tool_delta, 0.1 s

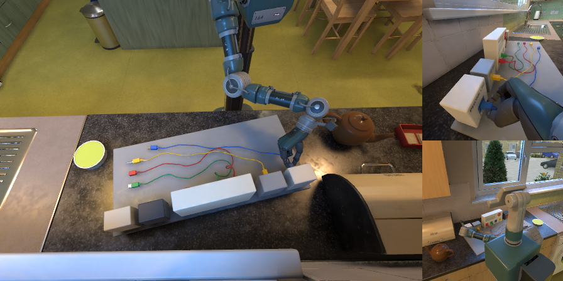R 285 704 260, 15 79 -60, -98 3 -20, 4, tips 14 33 124, 16 59 126, 7 45 62, -10 43 56, -22 42 51. Base. Camera 769, -2 89 46, 100 3 0

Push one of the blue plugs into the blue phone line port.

R497500499500500500499t498500499i499502500m500500500r500500500l500500500
